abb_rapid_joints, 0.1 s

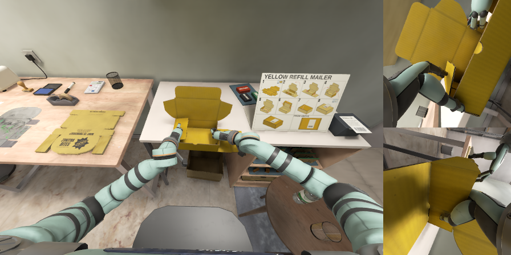R joints 30 44 -46 102 44 -26 -46, 524 -118 40, 83 4 -55, -2 100 4, 0, tips 11 34 104, 18 43 105, 1 43 104. L joints 21 21 -43 119 4 -87 59, 461 83 74, 48 17 -86, -85 32 -42, 77, tips 12 5 105, 17 -83 106, 3 -86 105. Torso joints 309. Base. Head 1 47. Camera 101 2 574, 64 2 -77, 2 -100 0
T_ROB_R: MoveAbsJ [29.9,44.4,-46.0,102.0,44.0,-26.1,-46.3], vmax, fine, tool0;
T_ROB_R: g_MoveTo 0.0;
T_ROB_R: Set_thumb [11.2,33.6,103.5];
T_ROB_R: Set_index [17.8,43.1,105.1];
T_ROB_R: Set_middle [1.2,42.8,104.0];
T_ROB_L: MoveAbsJ [20.6,21.2,-43.1,119.2,3.7,-87.1,58.5], vmax, fine, tool0;
T_ROB_L: g_MoveTo 76.5;
T_ROB_L: Set_thumb [12.4,4.7,104.5];
T_ROB_L: Set_index [16.6,-82.7,106.1];
T_ROB_L: Set_middle [3.4,-86.3,105.5];
Set_torso [309.0];
Set_base [0.0,0.0,0.0];
Set_head [1.4,46.6];

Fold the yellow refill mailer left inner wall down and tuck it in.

T_ROB_R: MoveAbsJ [30.4,44.4,-46.6,101.1,44.6,-26.0,-46.5], vmax, fine, tool0;
T_ROB_R: Set_thumb [15.3,59.6,89.8];
T_ROB_R: Set_index [15.5,24.0,94.4];
T_ROB_R: Set_middle [4.2,34.1,99.8];
T_ROB_L: MoveAbsJ [23.7,18.4,-41.8,116.6,12.6,-94.7,52.5], vmax, fine, tool0;
T_ROB_L: g_MoveTo 57.1;
T_ROB_L: Set_thumb [12.8,-2.7,105.7];
T_ROB_L: Set_index [17.1,-82.1,105.7];
T_ROB_L: Set_middle [3.4,-85.1,105.5];
